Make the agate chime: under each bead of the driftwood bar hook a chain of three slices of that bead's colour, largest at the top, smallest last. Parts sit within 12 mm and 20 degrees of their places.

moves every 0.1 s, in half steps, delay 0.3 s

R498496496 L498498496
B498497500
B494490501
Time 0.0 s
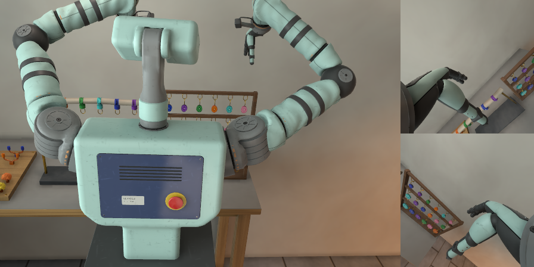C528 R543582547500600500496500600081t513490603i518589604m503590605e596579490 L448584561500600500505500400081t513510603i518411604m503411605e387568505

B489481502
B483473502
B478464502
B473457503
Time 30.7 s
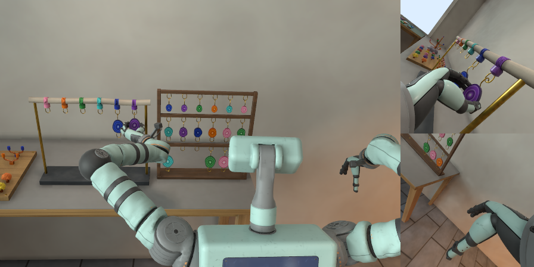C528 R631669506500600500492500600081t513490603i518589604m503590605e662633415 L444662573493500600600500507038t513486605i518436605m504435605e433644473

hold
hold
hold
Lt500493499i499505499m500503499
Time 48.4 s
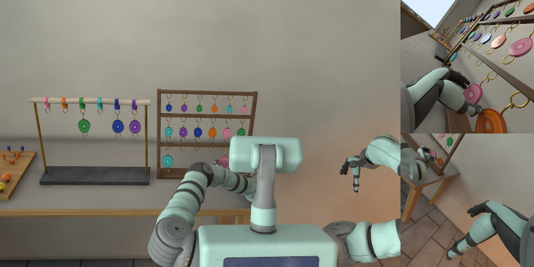C528 R631669506500600500492500600081t513490603i518589604m503590605e662633415 L535703579492500600600499508051t512493605i517429606m503430606e507671505

hold
hold
L496496495
hold
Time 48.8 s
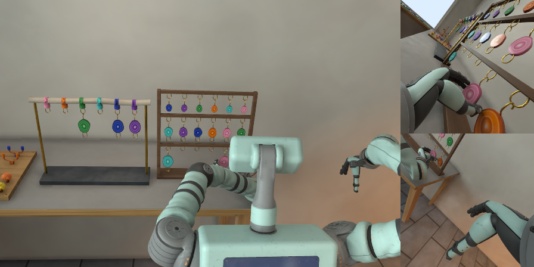C528 R631669506500600500492500600081t513490603i518589604m503590605e662633415 L535703580493500600600500507051t512493605i517429606m503430606e508671505

hold
hold
hold
Lt500499500i500501500m500503500
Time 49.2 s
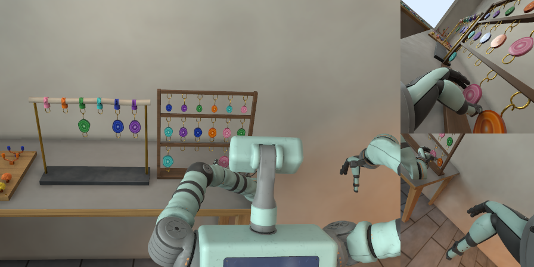C528 R631669506500600500492500600081t513490603i518589604m503590605e662633415 L534703580493500600600500507051t512493605i517429606m503430606e507671505

L498496496501500502500t500496500i500504500m500505500
Lm500505500
Lt500496500i500504500m500506500
Lt500496500i500505500m500506500
Lt500501500i500505500m500501500
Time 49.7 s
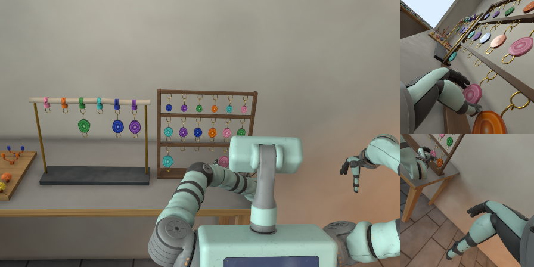C528 R631669506500600500492500600081t513490603i518589604m503590605e662633415 L534703580493500600600500507048t512492605i517430606m503432606e507671505

L498490496i500506500
L498484496i500506499
L499482494i500504500
L499484489t501494499i500502499m500503499
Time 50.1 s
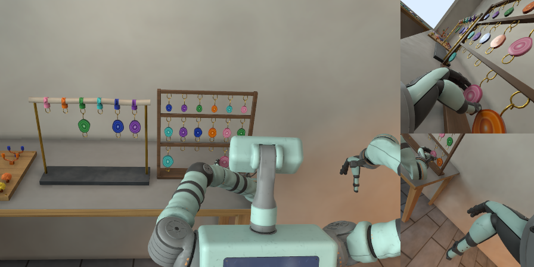C528 R631669506500600500492500600081t513490603i518589604m503590605e662633415 L535703580493500600600500507041t513490605i517436606m503436606e507671505

L498488487t501489499i500504499m500504499
L498494483t501487498i500507498m500506498
L498496479t500488499i500508499m500506499
L498496474t500490498i500508499m500506499
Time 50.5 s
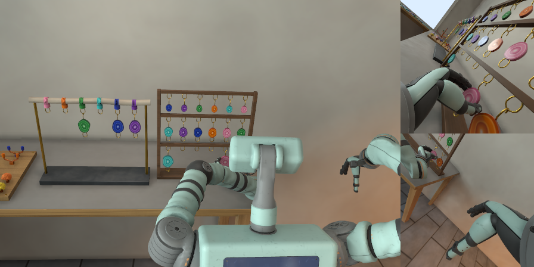C528 R631669506500600500492500600081t513490603i518589604m503590605e662633415 L535700579493500600600500507039t513490605i517441605m503437605e507669505

L491494473t499502501i500497501m500499501
L489494483t499500501i500500501m500502501
Lm500503501
Lt500497501i500502501
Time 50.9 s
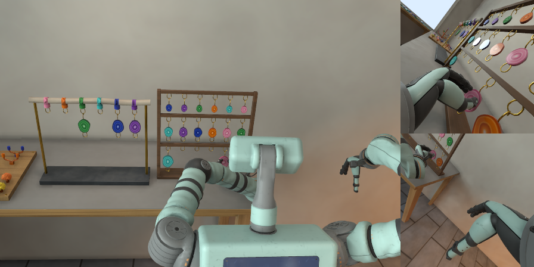C528 R631669506500600500492500600081t513490603i518589604m503590605e662633415 L535700575493500600600500507017t513476603i517449604m503444604e505667505

Lt500496500i500503500m500505500
L498496496t500496500i500504500m500505500
Lt500495500i500505500m500505500
Lm500505500
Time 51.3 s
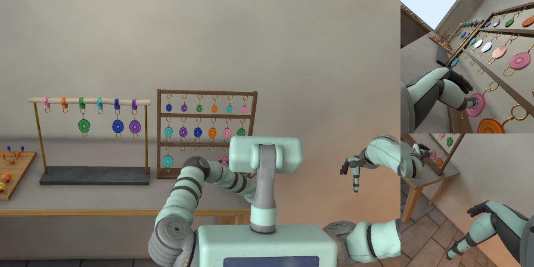C528 R631669506500600500492500600081t513490603i518589604m503590605e662633415 L534700573493500600600500507016t513476604i517449605m503446605e504666506

Lt500496500i500505500m500505500
Lt500496500i500505500m500505500
Lt500496500m500505500
Lt500496500
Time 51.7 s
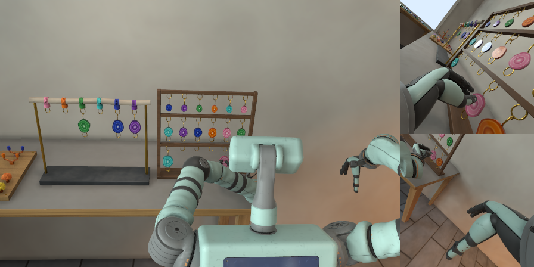C528 R631669506500600500492500600081t513490603i518589604m503590605e662633415 L534700573493500600600500507006t513471604i517453605m503452605e504666506

Lt500495500
Lt500498499i500502499m500500499
L499500498t500505500i501496501m500493501
L500502500t500517500i500485501m500483501
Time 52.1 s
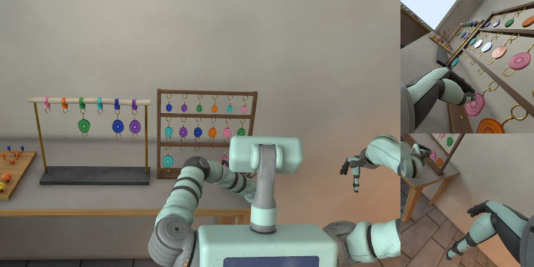C528 R631669506500600500492500600081t513490603i518589604m503590605e662633415 L534700573493500600600500507000t513467605i517457606m503458605e504666506

L500504500t500524500i500474500m500475501
L499502498t500521499m500481499
L499502498t500513499i500485498m500486499
L500502500i500494499
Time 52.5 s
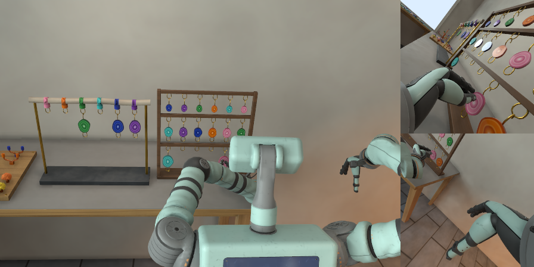C528 R631669506500600500492500600081t513490603i518589604m503590605e662633415 L534700574492500600600500508007t513471605i518452607m503451606e505666506

L500502500t500502500
L502504499m500499500
L502504499
L500504500
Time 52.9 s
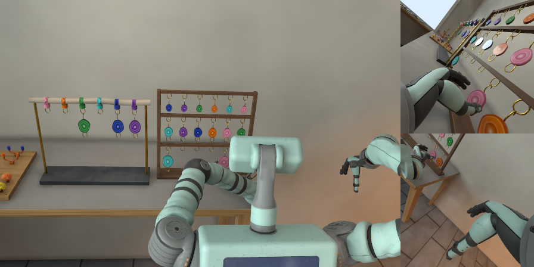C528 R631669506500600500492500600081t513490603i518589604m503590605e662633415 L534702574492500600600500508049t513491604i518430605m503430605e505668506

L497500508
L496496515
L496496515
L497498513
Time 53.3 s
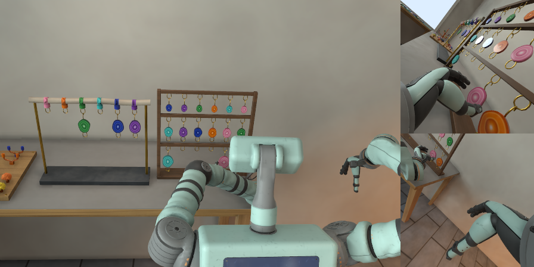C528 R631669506500600500492500600081t513490603i518589604m503590605e662633415 L535703575493500600600500507050t513492604i518429605m503429605e506670505

L498498510
L496496506
hold
hold
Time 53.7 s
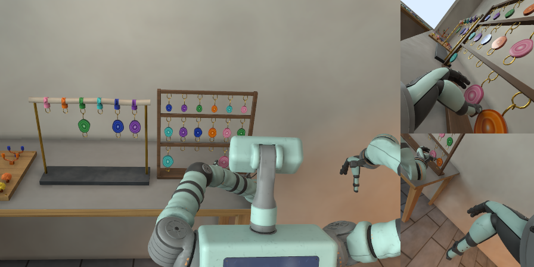C528 R631669506500600500492500600081t513490603i518589604m503590605e662633415 L535703579492500600600500508050t513492604i518429605m503429605e507671505

L498496496
hold
Lt500496500i500503500m500503500
L499496498499500498500t500494500i500505500m500505500
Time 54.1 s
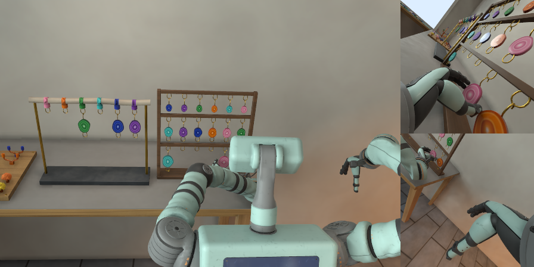C528 R631669506500600500492500600081t513490603i518589604m503590605e662633415 L534703580493500600600500507050t513492604i518429605m503429605e507672505

Li500505500m500505500
Lt500495500i500505500m500505500
Lt500501500i500505500m500501500
Li500505500
L498496496t500495500i500502500m500502500
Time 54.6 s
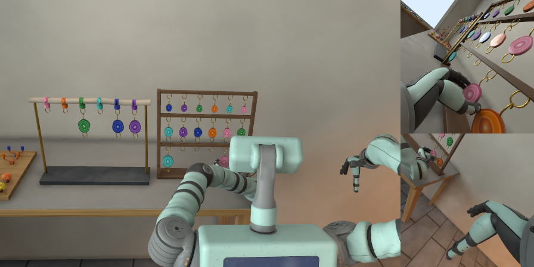C528 R631669506500600500492500600081t513490603i518589604m503590605e662633415 L535703580493500600600500507042t513488604i518434605m503433605e507672505

L500490496t500488499i500504499m500503499
L500484496t501484498i500507499m500505499
L497482495
L497484490t501486498i499509499m500507499
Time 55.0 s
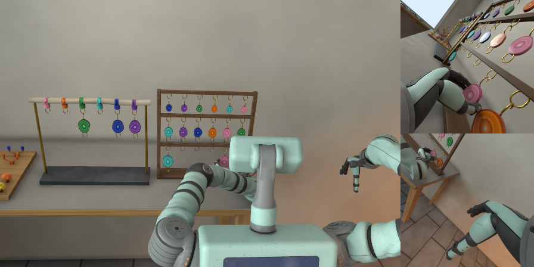C528 R631669506500600500492500600081t513490603i518589604m503590605e662633415 L535703580493500600600500507041t513489604i518437606m503434605e507672505

L497488486
L498492483
L500494478
L498496474
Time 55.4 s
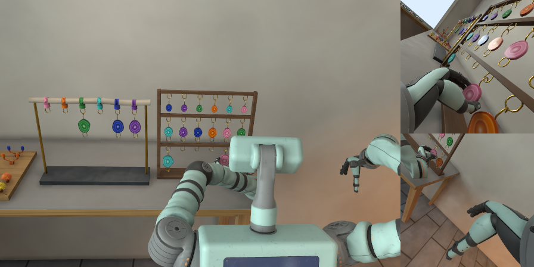C528 R631669506500600500492500600081t513490603i518589604m503590605e662633415 L535701579493500600600500507038t513486605i518437606m503435605e506669505

L490496471
L479492470
L458486474
L439482476e462454499
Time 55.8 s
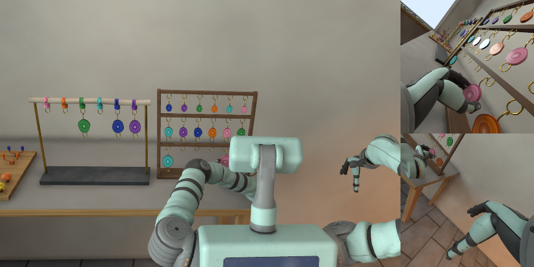C528 R631669506500600500492500600081t513490603i518589604m503590605e662633415 L535700575493500600600500507038t513486605i517437606m503435606e505668506

L416476479501498497500e448440494
L398472483500498496500e425448492
L394472488
L393472490501498497500
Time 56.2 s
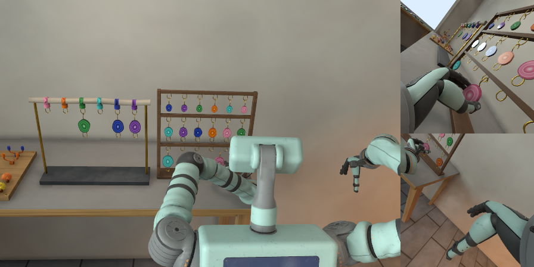C528 R631669506500600500492500600081t513490603i518589604m503590605e662633415 L527698570493500600600500507038t513486605i517437606m503435606e498660506

L393474490
L393474490501498497500e397490473
L393472490e398494465
L393472490499500498500
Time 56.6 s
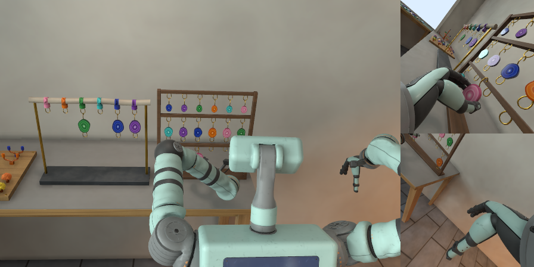C528 R631669506500600500492500600081t513490603i518589604m503590605e662633415 L504693567493500600600497507038t513486605i517437606m503435606e479650503

L394472488501500497500
L394474488
L395472491501498497500
L395472491
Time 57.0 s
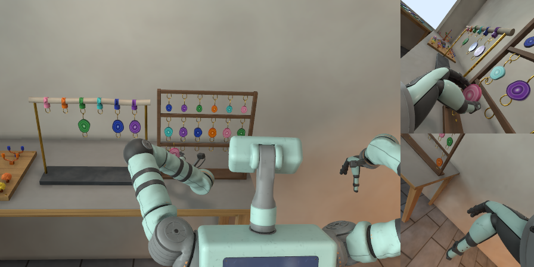C528 R631669506500600500492500600081t513490603i518589604m503590605e662633414 L480687566493501600600496507038t513486605i517437606m503435606e457646495

L395474489
L395472489501500497500t500485497i500508498e433514428
L395472489e440518427
L395472489501500497500
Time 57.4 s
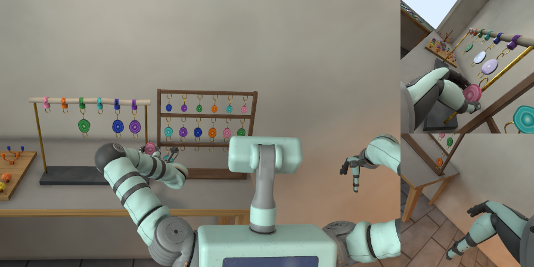C528 R631669506500600500492500600081t513490603i518589604m503590605e662633415 L457682564492500600600494508038t513486605i517437606m503435606e439644481

L396472489
L396472489501500497500
L396472489
L396472489
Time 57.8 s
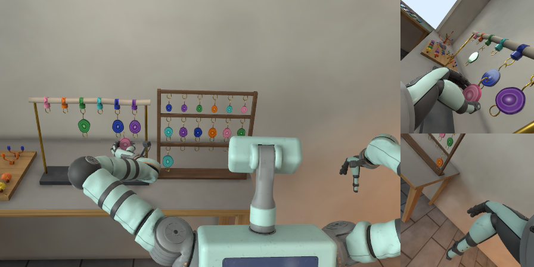C528 R631669506500600500492500600081t513490603i518589604m503590605e662633415 L433676562493500600599492507037t512486605i517437605m503435606e426647464

L397472490501498497500
L397472490
L397472490501500497500
L397472490
